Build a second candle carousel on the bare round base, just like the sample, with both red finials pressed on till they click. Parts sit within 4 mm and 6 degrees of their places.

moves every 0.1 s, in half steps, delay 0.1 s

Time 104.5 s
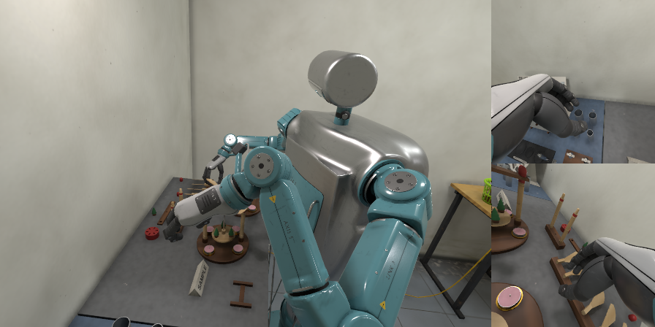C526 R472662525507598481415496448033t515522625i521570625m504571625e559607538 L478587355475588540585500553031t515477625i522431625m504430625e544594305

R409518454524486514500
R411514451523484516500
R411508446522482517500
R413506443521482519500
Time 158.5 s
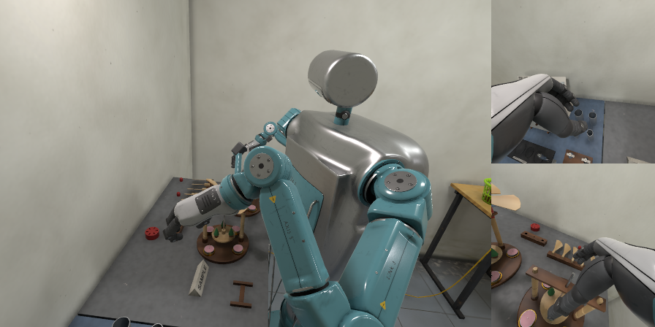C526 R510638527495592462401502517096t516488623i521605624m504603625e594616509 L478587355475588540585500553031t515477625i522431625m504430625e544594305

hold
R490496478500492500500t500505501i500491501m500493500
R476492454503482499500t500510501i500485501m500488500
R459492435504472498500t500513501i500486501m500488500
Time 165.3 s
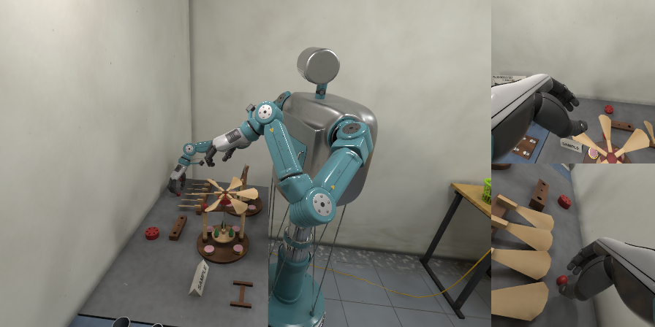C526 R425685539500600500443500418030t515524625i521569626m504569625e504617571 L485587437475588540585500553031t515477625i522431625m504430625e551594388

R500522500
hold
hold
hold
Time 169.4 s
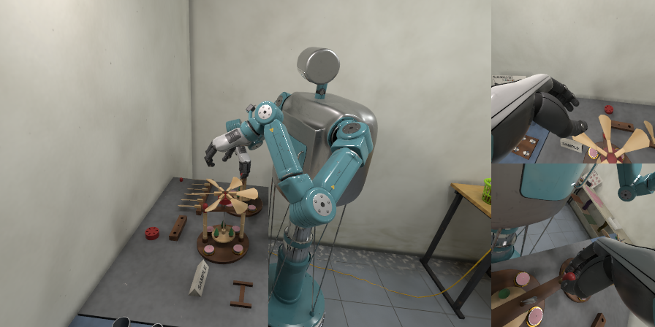C526 R508638509499600500539500408013t515531624i521559626m504559625e521625587 L485587437475588540585500553031t515477625i522431625m504430625e551594388

hold
hold
R498500499
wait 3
R503504499
R503508499
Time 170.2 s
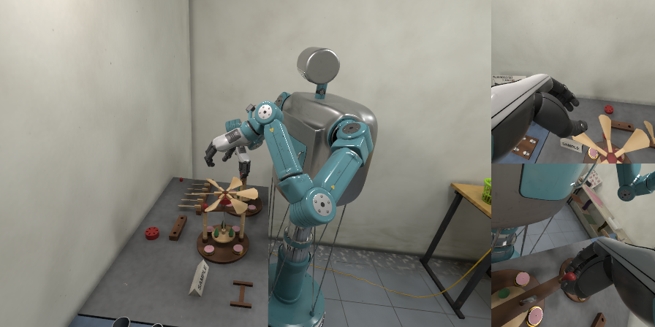C526 R508638509500600500539500408013t515531624i521559626m504559625e521625587 L485587437475588540585500553031t515477625i522431625m504430625e551594388

R503508499
R502508501
R500512500
R500514500
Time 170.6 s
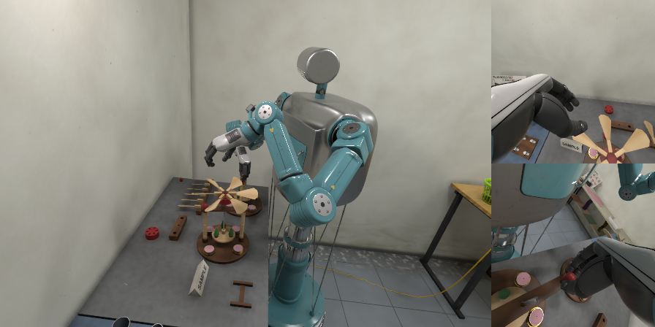C526 R509640509500600500539500408013t515531624i521559626m504559625e521625587 L485587437475588540585500553031t515477625i522431625m504430625e551594388

R500514500
R500512500
hold
hold
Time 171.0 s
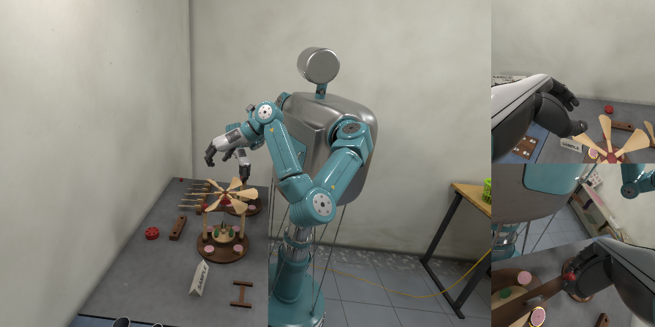C526 R509643509500600500539500408013t515531624i521559626m504559625e523625588 L485587437475588540585500553031t515477625i522431625m504430625e551594388

hold
Rt500502500i500498500
Rt500501500i500499500m500499500
Rt500499500i500501500m500501500
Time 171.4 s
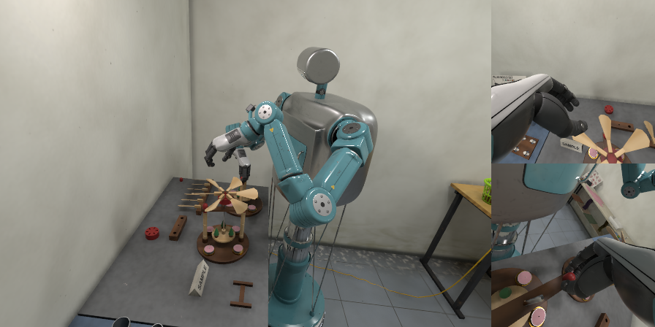C526 R509643509500600500539500408014t515530624i521559626m504559625e523625588 L485587437475588540585500553031t515477625i522431625m504430625e551594388

Rt500498500i500502500m500502500
Rt500498500i500503500m500503500
Rt500497500i500503500m500503500
Rt500495500i500508500m500509500
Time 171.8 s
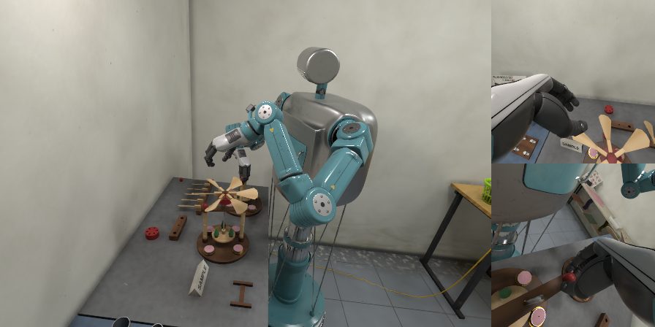C526 R509643509500600500539500408018t515528624i521562626m504561626e523625588 L485587437475588540585500553031t515477625i522431625m504430625e551594388

Rt500497500
Rm500505500
hold
hold
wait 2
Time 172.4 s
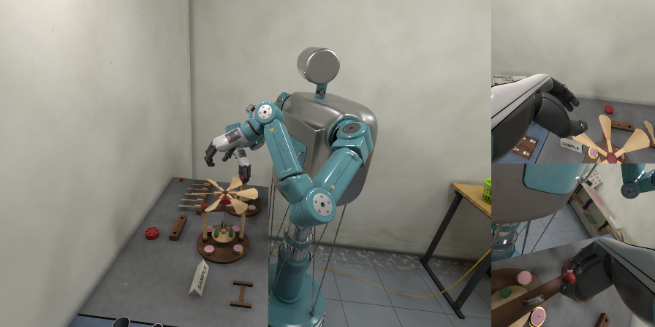C526 R509643509500600500539500408029t515525624i522569626m504569626e523625588 L485587437475588540585500553031t515477625i522431625m504430625e551594388

hold
R499480502t500506500i500493500m500494500
R498464503
R498470503501500498500t500506500i500492500m500494500
R500488500t500505500i500492499m500494500
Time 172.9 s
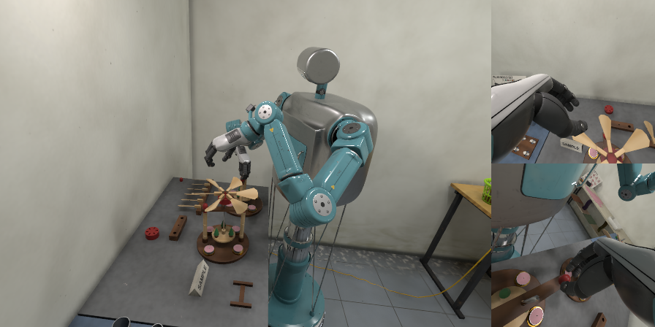C526 R508638510500600500539500408017t515530625i522562626m504563626e520624587 L485587437475588540585500553031t515477625i522431625m504430625e551594388

Rt500505500i500492499m500494500
R500500500t500505500i500493500m500494500
Rt500505500i500495500m500494500
R500502500t500505500i499495500m500494500
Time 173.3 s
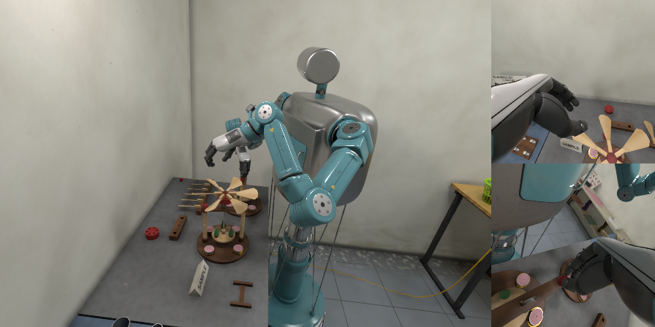C526 R508638509500600500539500408005t515536625i522554626m504556626e520624587 L485587437475588540585500553031t515477625i522431625m504430625e551594388

R500506500t500505500m500495500
R500510500t500505499m500497499
R500516500t501511497i499492497m500495498
R500522500t501512496i499492497e515510502
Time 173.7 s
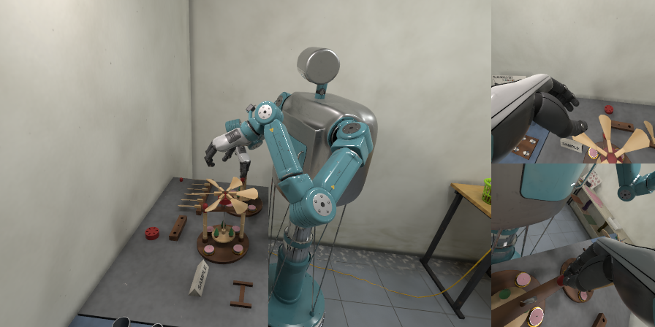C526 R508639509500600500539500408000t515540625i521551626m504550625e520624587 L486587437475588540585500553031t515477625i522431625m504430625e551594388

R499528502t502514495i499491496m501496498
R501532503t501510497i500492497m501497499
R500534504t501507498i500493498m501498500
hold
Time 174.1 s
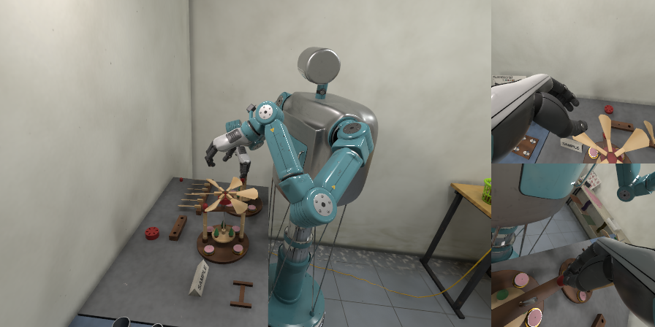C526 R508639509499600499539499408000t515540625i521550626m504550625e521625587 L486587437475588540585500553031t515477625i522431625m504430625e551594388

hold
hold
hold
hold
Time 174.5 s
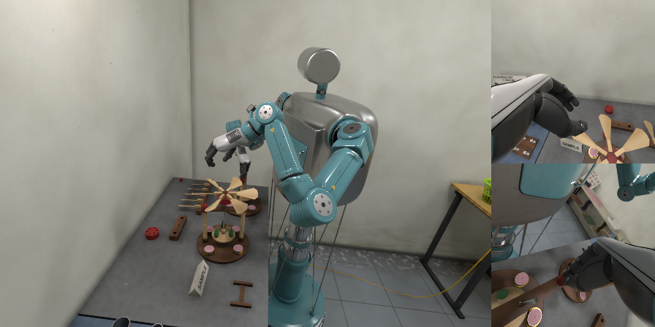C526 R508639509499600499539499408000t515539625i521549625m504549624e521625587 L486587437475588540585500553031t515477625i522431625m504430625e551594388

hold
R501530505m500498500
R501514505t500506498i500498499m500501500
R500498504t500497499i500508501m500509501
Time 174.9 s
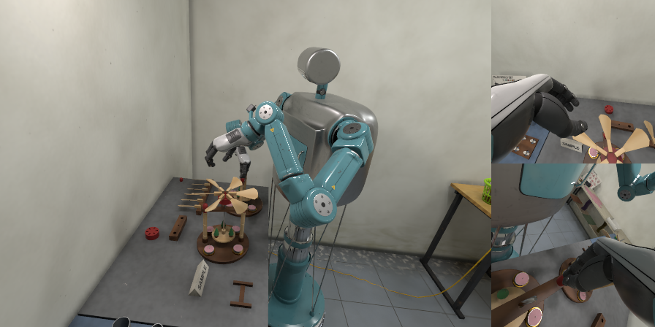C526 R508639509499600499539500408000t515539625i521549625m504549625e521625587 L486587437475588540585500553031t515477625i522431625m504430625e551594388

R499482502502504497500t500487500i500517501m500516501
R498470503499510497500t500485500i501516500m500515500
R489470507499518495500i500513499m500511500
R478480515500528493500i500508499m500506500
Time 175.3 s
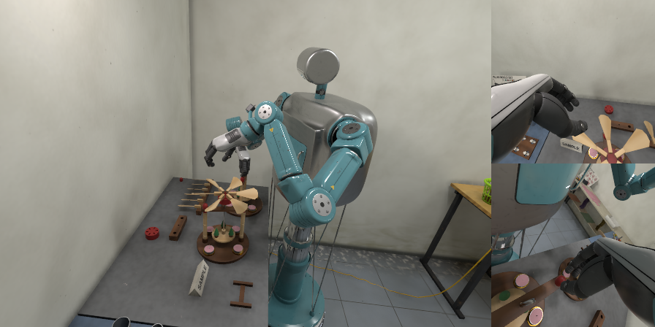C526 R508635510501600500534500406022t515527625i522563626m504565625e519624586 L485587437475588540585500553031t515477625i522431625m504430625e551594388

R461496528500536493500
R448508539500538496500e526496536
R434522550501536498500i500501500e529496538
R424534556500534500500e531494539
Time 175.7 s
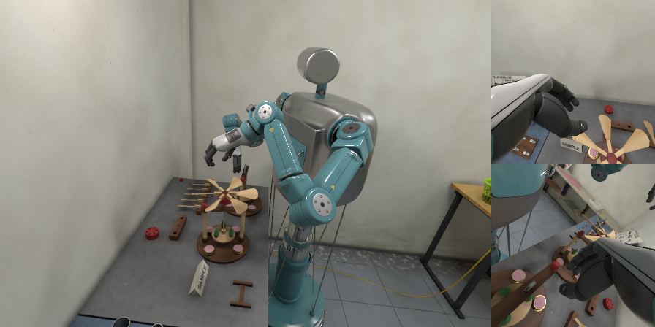C526 R499634516506600499509498400030t515524624i521569625m504569625e522623592 L485587437475588540585500553031t515477625i522431625m504430625e551594388

R419540560501532503500
R419544560501530503500
R422546559502530504500
R423546557502530504500
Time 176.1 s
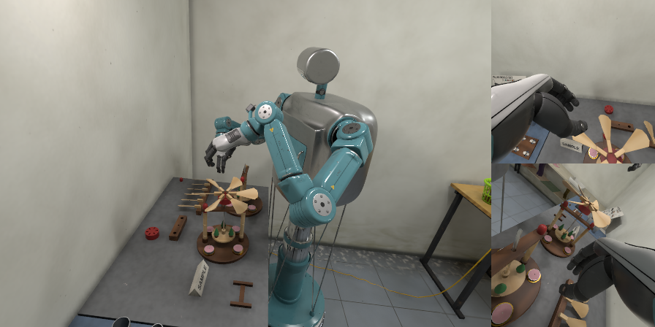C526 R481643529505600498485498401030t515524624i521569625m504569625e527621599 L485587437475588540585500553031t515477625i522431625m504430625e551594388

R423546557502530504500
R424546560502532504500
R424546560502534504500
R425548558501534503500e500508488
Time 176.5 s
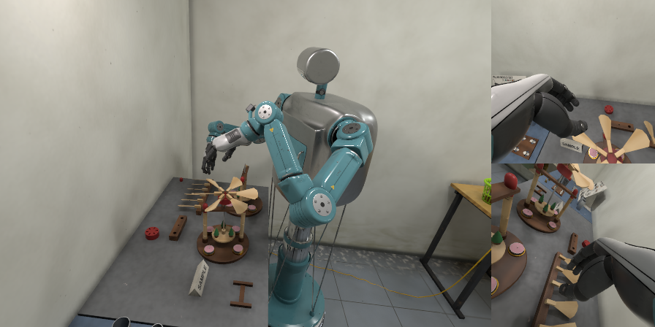C526 R465653542503600498463500407030t515524624i521569625m504569625e529621601 L485587437475588540585500553031t515477625i522431625m504430625e551594388

R425548558501536503500e496510484
R427550559502536501500e489508482
R427548559502538501500
R427548559501538503500
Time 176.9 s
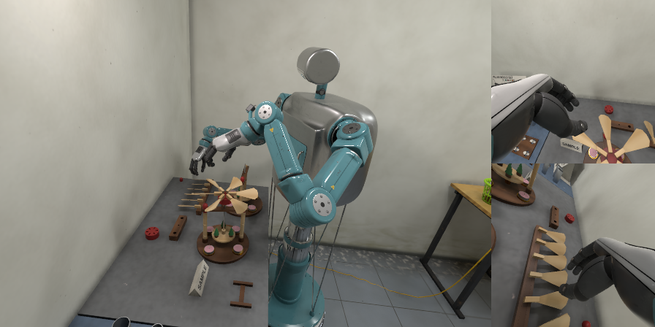C526 R449664555502600498440500420030t515524624i521569625m504569625e528622598 L485587437475588540585500553031t515477625i522431625m504430625e551594388

R425548558502538504500
R425548558503538502500
R425548558502536501500
R424546556502534501500
